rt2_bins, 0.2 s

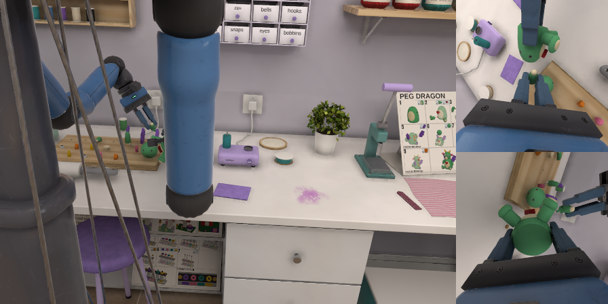R 556 22 110, 67 52 -54, 24 53 81, 72. L 608 118 149, 0 -55 -83, -65 63 -42, 17. Base. Camera -530 -437 626, 88 21 -42, 25 -97 4

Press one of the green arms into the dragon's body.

0 128 128 128 128 128 128 88 123 112 126 122 133 131 255 128 128 128
